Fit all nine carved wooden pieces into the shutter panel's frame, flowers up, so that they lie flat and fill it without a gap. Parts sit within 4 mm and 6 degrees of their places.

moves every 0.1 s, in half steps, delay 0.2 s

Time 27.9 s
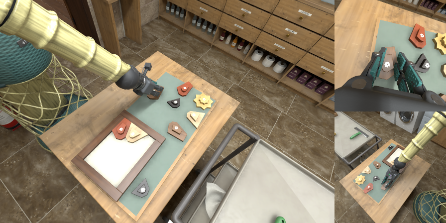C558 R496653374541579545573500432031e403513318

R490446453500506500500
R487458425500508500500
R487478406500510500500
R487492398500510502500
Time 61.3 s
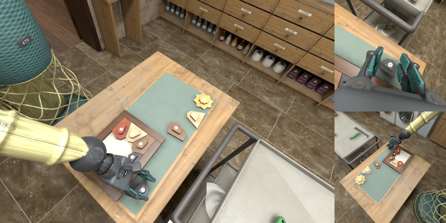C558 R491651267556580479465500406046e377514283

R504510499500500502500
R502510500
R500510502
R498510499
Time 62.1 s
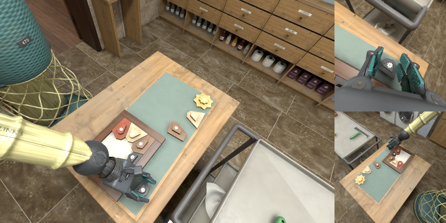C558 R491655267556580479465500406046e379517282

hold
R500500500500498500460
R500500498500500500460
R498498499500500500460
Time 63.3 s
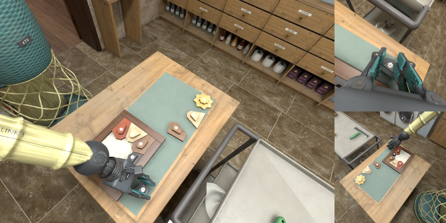C558 R491655267556580479465500406031e379518282

hold
R500482500
R497462503
R483448521500498500500
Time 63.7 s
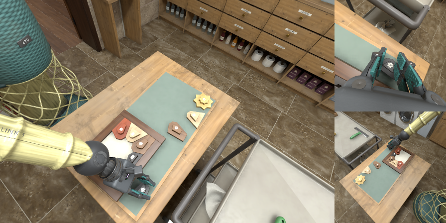C558 R491654267556580479465500406031e378516282

R468446543498496500500
R452460562498494500500
R441480577500494500500
R436494582502494500500
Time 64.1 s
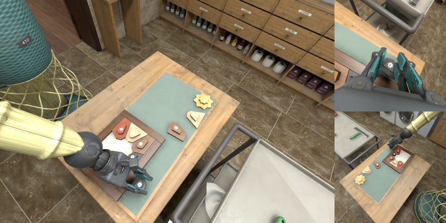C558 R485643275557580480468499405031e371507286

R436500582502492500500
R435500585500492502500
R435500585500492502500e465500476
R438504580500494500500e470508472
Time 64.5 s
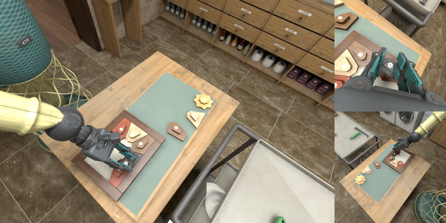C558 R472643290558580483472500404031e360506279

R441510570500494500500e480512478
R453518559e493516481
R466522546502496500500e502520483
R482524527e509520485
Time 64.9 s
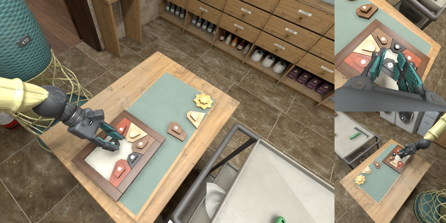C558 R458644308558580485476499403031e355509273

R492520510e509520487
R499512502e504512493
Re501506498
R500500502
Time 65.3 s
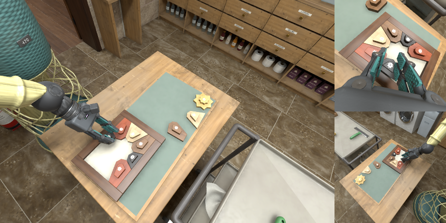C558 R455649312559580486477500403031e357512271

hold
hold
hold
R498500500500500502500
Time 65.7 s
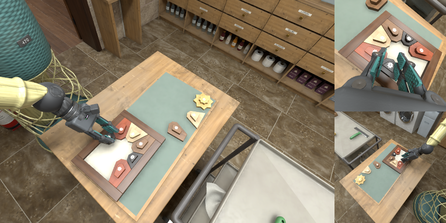C558 R455649312559580486477500403031e357513271

R498500499
hold
R498504500
R498506500
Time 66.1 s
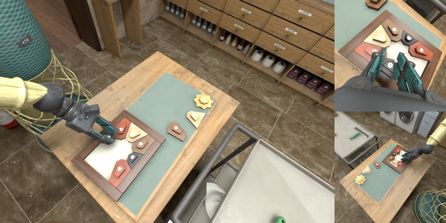C558 R455649312558580487477500403031e357512271

R500508500
R500510502
R500512502
R500510500
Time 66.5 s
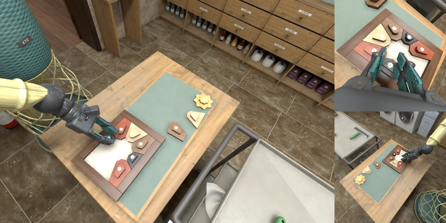C558 R455650312558580487477500403031e358514270

R498508500
R499506502
hold
R501500504
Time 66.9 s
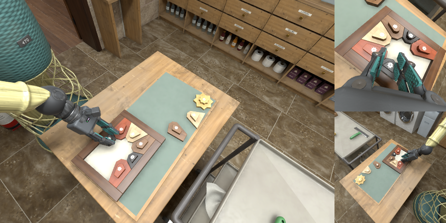C558 R455653312558580487477500403031e359516269

hold
hold
R500500500500500500510
hold
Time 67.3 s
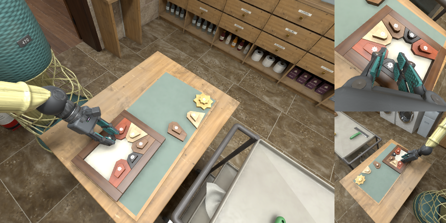C558 R455653312558580487477500403031e359516269

hold
hold
hold
hold
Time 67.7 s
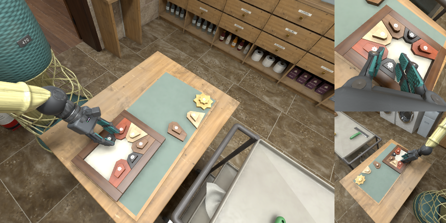C558 R455653312558580487477500403041e359516269

R502482501500498500523
R511466503500494500500
R535462510500488500500
R564468515500480500500e525470541
R587482517500472500500e545478548
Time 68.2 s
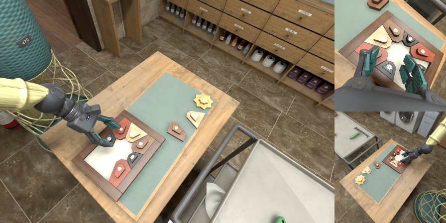C558 R460646313559580491484500401064e358510274

R594492520500468500500e559486555
R594496520500466500500
R592496520500464498500
R590500521500464498500
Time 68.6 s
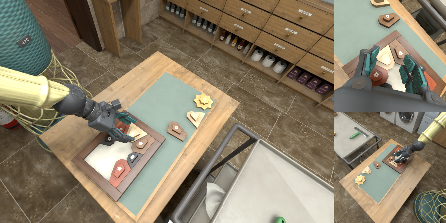C558 R478645317559580503505500400064e371506286

R588502521500464500500
R590500521500464500500
R590500523500464498500
R592502520500466498500
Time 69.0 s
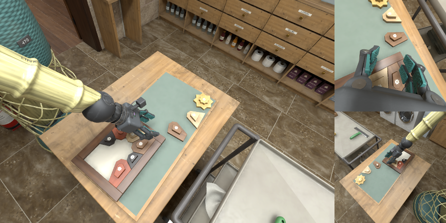C558 R498645321556580519532500405064e387506303

R588506515500468500500
R578512515502474500500
R561518513501482498500
R537522507500488498500e527540493
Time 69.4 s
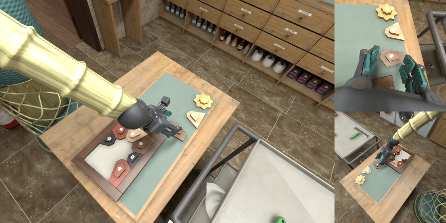C558 R517646325550580533554501416064e402515314

R519522501500492498500e515530488
R506514500e508516490
Re500504494
hold
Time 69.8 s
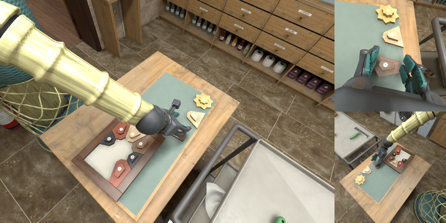C558 R523650326548580536560501420064e406521313

hold
R500500498
R498504499
R498508499
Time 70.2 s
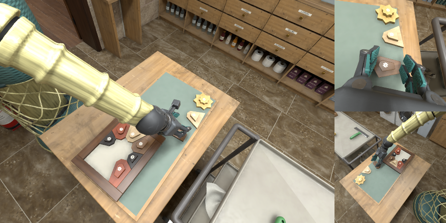C558 R522651326548580536559500420064e406521313

R498510500
R499512502
R499512502
R500510500
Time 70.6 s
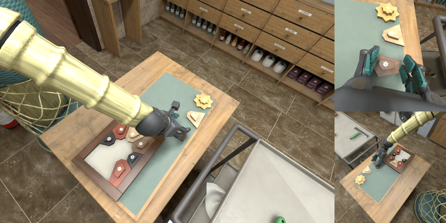C558 R522653326548580536559500420064e407522312

R500510500
R500510500
hold
R500500502
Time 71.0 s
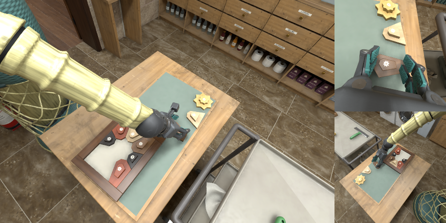C558 R522655326548580536559500420064e407524311

R501498504500500500460
R500500502500500500460
R500500500500500500460
R500500500500500500460
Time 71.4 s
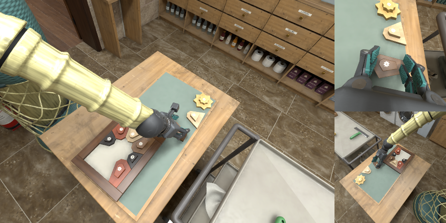C558 R522655326548580536559500420049e408524311

R500500500500500500490
R500500500500500500490
R500500500500500500490
hold
R500500498
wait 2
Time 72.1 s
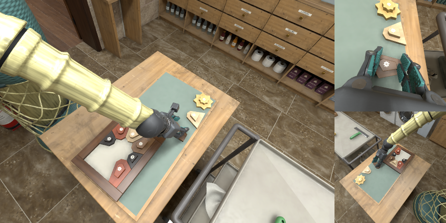C558 R522655326548580536559500420049e407524311

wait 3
R500500502
R501500504
hold
hold
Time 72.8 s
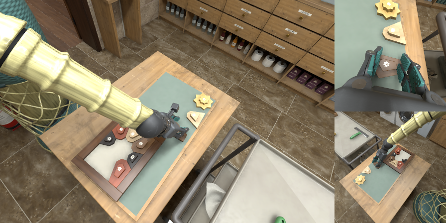C558 R522655326548580536559500420049e408524311

hold
R498482500
R496462499500504500500
R482446494500516500500
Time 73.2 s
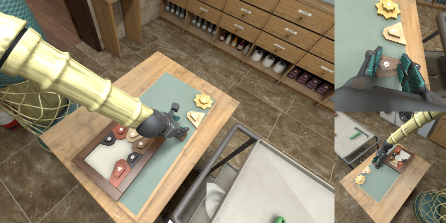C558 R522654326549580536559500420049e407523311

R464444487500526500500
R445456479500532500500
R435476473500536502500
R435490473500538502500
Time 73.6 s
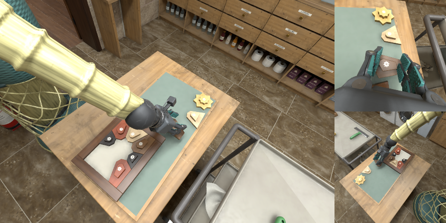C558 R515643323555579527544500410049e398511313

R438496474500538500500
R440498476498538500500
R442500475499538502500
R443500477500536502500e460490465
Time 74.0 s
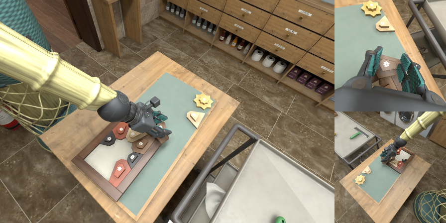C558 R501642317560579510517500401049e387504305

R445500479500538500500e461496460
R445500477500538500500
R445500479500538500500
R448500480498538500500
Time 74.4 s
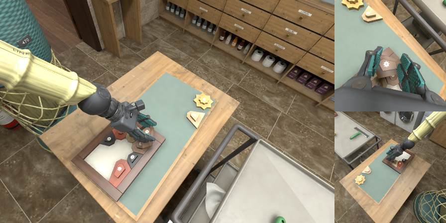C558 R487642311560580491485500401049e378503297

R448500480499536502500
R445500479500536502500
R445500479500538500500
R443502477498538500500
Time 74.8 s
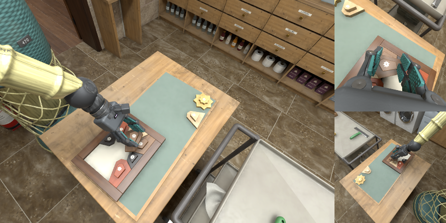C558 R477641307556580477461500408049e373501294

R443502479499538502500
R441500480500538502500e491490504
R439502478500538500500
R436508475500538500500
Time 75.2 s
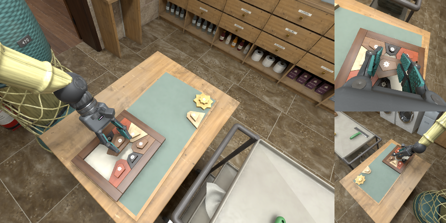C558 R464641303546580462437500423049e370499294

R438512474499534502500
R446518481499528502500
R459524486500524500500e509512494
R477526489500516500500e514516490
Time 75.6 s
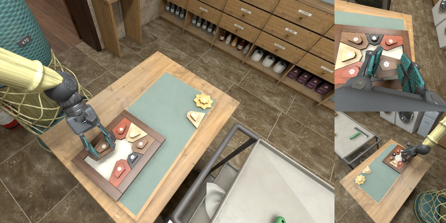C558 R450644298535580451419499441049e368498294

R490522494500508502500
R498512499
hold
hold
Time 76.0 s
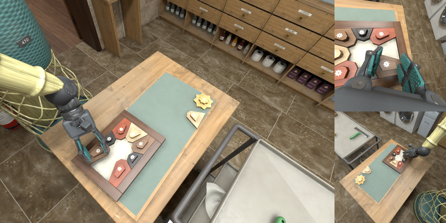C558 R447649296531580449415499448049e371501293

hold
R501500504
R501504504500500498500
R503508503
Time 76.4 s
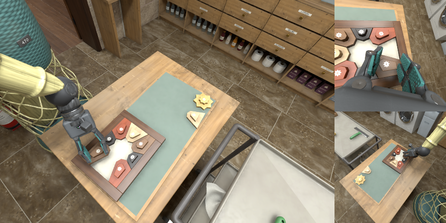C558 R447649296531580449415499447049e371501293

R502510501
R500510500
R498510500
R498510500
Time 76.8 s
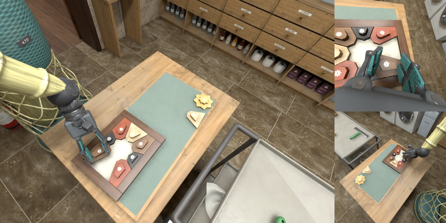C558 R447651296532580449415500447049e373502293

R498508500
R496506501
hold
hold
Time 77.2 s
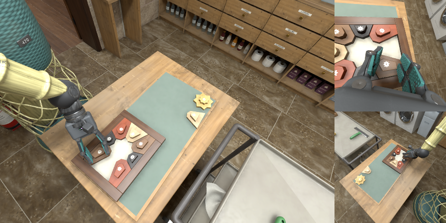C558 R447653296532580449415500447049e374504292

hold
hold
R498498500
hold
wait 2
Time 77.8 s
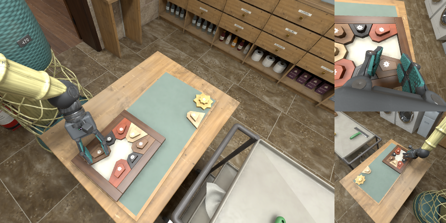C558 R446653296532580449415500447049e374503292

R500500500498500500510
hold
R500500500500500500500
hold
hold
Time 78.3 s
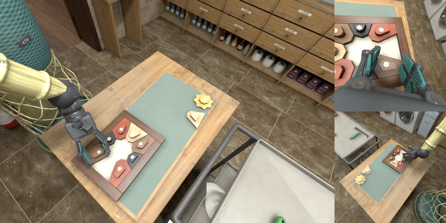C558 R446653296532579448415499447059e374504292

R500498502
hold
hold
hold
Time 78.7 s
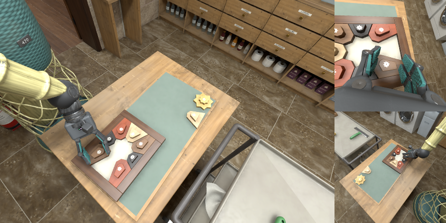C558 R446653296532579448415499447059e374503292

R502482501500498500500
R509464504500494500500e474480504
R531458517500488500500e483480513
R559464528500482500500e502486522
R584476539500474500500e521496526
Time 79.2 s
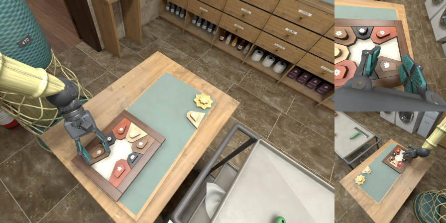C558 R448648297533579449417500445059e371500294

R596488544500468498500e533508523
R596496544500466498500e537514517
R596498546500464498500e538518513
R596498546500462498500e535520510
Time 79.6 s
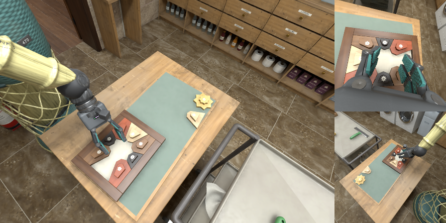C558 R466643305543579457429499429059e377501299

R594500544500460498500e533520510
R590500545502460500500e534522512
R587498544502462500500e533520514
R587500542500462498500
